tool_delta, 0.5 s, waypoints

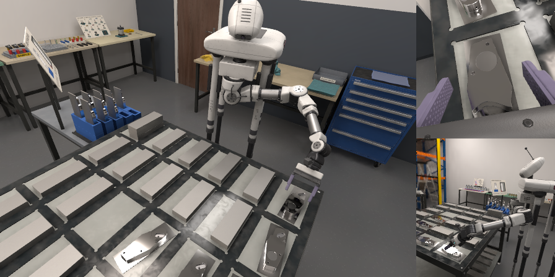R 444 752 680, -43 70 -56, -80 0 60, 91. Base. Camera 820, 4 58 81, 100 -6 0

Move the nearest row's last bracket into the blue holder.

R467499535500500500500 B500500500
